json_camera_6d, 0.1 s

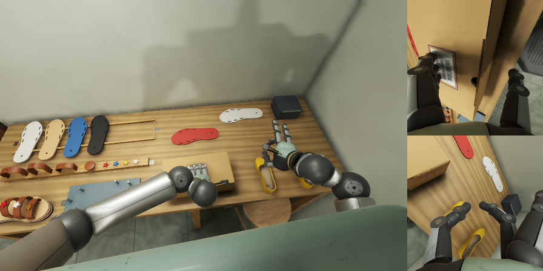R 236 52 720, -22 -15 96, 36 -93 -6, 15, tips 0 -17 145, 23 103 129, 0 15 147, -23 103 129. L -16 200 779, -7 16 98, 15 98 -15, 126, tips 0 76 145, 23 -78 145, 0 -77 145, -23 -77 145. Base. Head -10 56. Camera 1630, 0 -56 -83
{"right": {"position": [0.236, 0.052, 0.720], "rotation": [-0.907, -0.333, -0.258, 0.359, -0.931, -0.060], "gripper": 0.015, "thumb": [0.000, -0.017, 0.145], "index": [0.023, 0.103, 0.129], "middle": [0.000, 0.015, 0.147], "ring": [-0.023, 0.103, 0.129]}, "left": {"position": [-0.016, 0.200, 0.779], "rotation": [0.987, -0.133, 0.094, 0.146, 0.978, -0.147], "gripper": 0.126, "thumb": [0.000, 0.076, 0.145], "index": [0.023, -0.078, 0.145], "middle": [0.000, -0.077, 0.145], "ring": [-0.023, -0.077, 0.145]}, "base": [0.000, 0.000, 0.000], "head": [-0.173, 0.976]}

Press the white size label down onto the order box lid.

{"right": {"position": [0.236, 0.051, 0.721], "rotation": [-0.907, -0.333, -0.258, 0.359, -0.932, -0.059], "gripper": 0.015, "thumb": [0.000, -0.017, 0.145], "index": [0.023, 0.103, 0.129], "middle": [0.000, 0.016, 0.147], "ring": [-0.023, 0.102, 0.129]}, "left": {"position": [-0.015, 0.201, 0.768], "rotation": [0.987, -0.132, 0.094, 0.146, 0.976, -0.164], "gripper": 0.126, "thumb": [0.000, 0.076, 0.145], "index": [0.023, -0.072, 0.147], "middle": [0.000, -0.073, 0.147], "ring": [-0.023, -0.073, 0.148]}, "base": [0.000, 0.000, 0.000], "head": [-0.172, 0.975]}
